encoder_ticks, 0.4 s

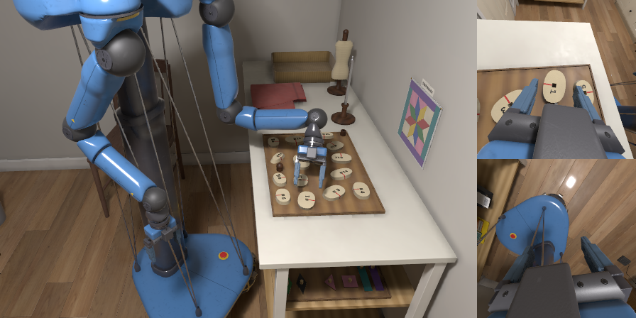R joints 0 -48 108 0 -60 15, 92 -216 692, 0 0 -100, -27 -96 0, 94. L joints 10 -1 101 45 -94 -79, 463 125 873, 18 -68 -71, -96 -26 0, 71. Torso joints 712. Base. Camera 758 -839 1683, -41 70 -58, 87 49 -3
2051,1502,3278,2048,1364,2222,94,2163,2032,3203,2556,983,1148,71,712,0,0,2048

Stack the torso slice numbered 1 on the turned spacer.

2052,1502,3277,2048,1364,2220,94,2151,2034,3188,2556,1000,1147,71,712,0,0,2048
